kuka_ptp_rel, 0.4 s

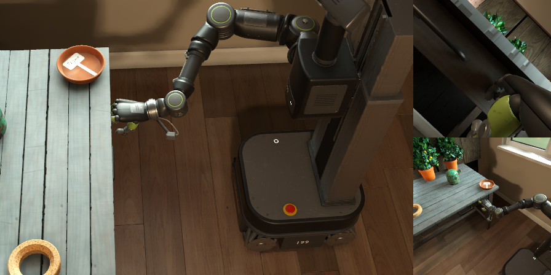R joints 88 25 74 88 1 57 -77, 662 42 -6, 67 5 -74, 74 6 67, 27, tips 18 21 98, 19 78 97, 6 50 70, -12 46 63, -26 44 58. Torso joints 429. Camera 602 1191 1599, -12 -56 -82, -99 11 7

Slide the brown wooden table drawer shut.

PTP_REL {A1 0.04, A2 0.43, A3 -0.22, A4 0.87, A5 -0.53, A6 0.40, A7 0.29}
GRIP(29.5)
